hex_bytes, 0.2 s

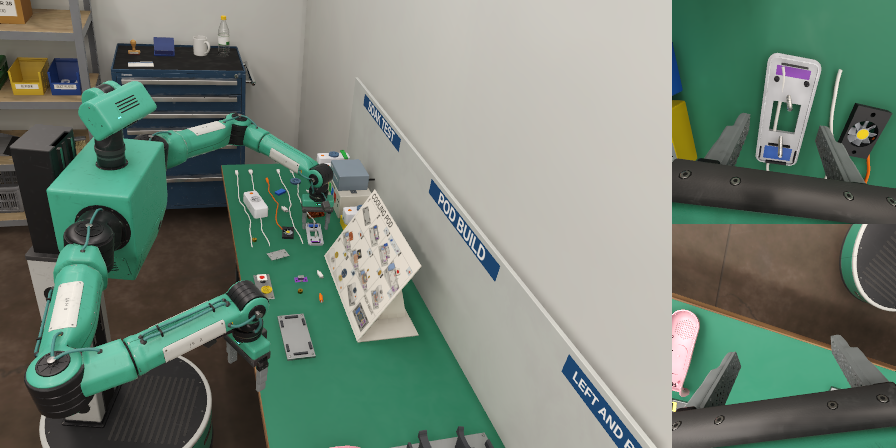R -111 999 908, 0 100 1, -69 -1 72, 97. L 32 1128 1738, -1 100 1, -99 -1 -12, 70. Base. Camera 1167, 5 54 84, 100 -10 0

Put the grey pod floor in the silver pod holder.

8008008008008008001EB7FE8038BC8008008005C0800800800
